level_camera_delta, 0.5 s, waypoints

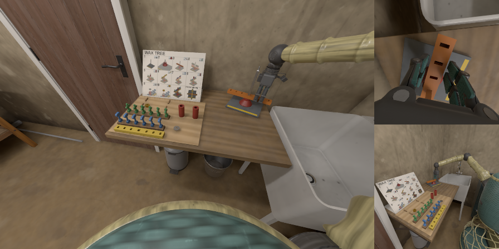R 433 398 653, 0 100 0, -56 0 -83, 46. Base. Camera 478, 0 69 72, 100 0 0

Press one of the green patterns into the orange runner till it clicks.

R497475496502504502500 B500500500
